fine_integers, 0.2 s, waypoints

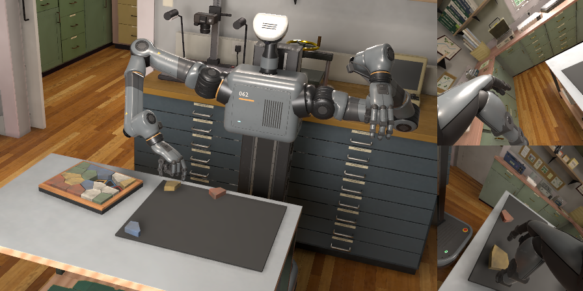R 359 -254 61, 0 2 -100, 16 99 2, 46, tips 17 4 124, 27 89 125, 6 44 75, -13 40 67. L 370 401 384, 0 0 -100, -96 -29 0, 96, tips 17 13 122, 29 -106 123, 6 -107 125, -18 -107 121. Base. Camera 1947 373 990, -87 -25 -42, -30 95 6
35871,-25439,6132,2554,31308,241,4608,1690,376,12377,2741,8902,12509,560,4365,7476,-1310,4021,6674,37013,40125,38404,25235,-18702,3,9600,1687,1266,12195,2906,-10599,12349,560,-10691,12459,-1799,-10701,12100,0,0,0

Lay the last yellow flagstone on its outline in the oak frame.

35874,-25389,5361,2544,31295,261,4596,1690,386,12379,2772,8873,12509,560,4365,7430,-1313,4003,6637,37041,40115,38396,25235,-18702,5,9600,1684,1263,12196,2906,-10598,12349,560,-10690,12459,-1799,-10702,12099,-4,-1,-2
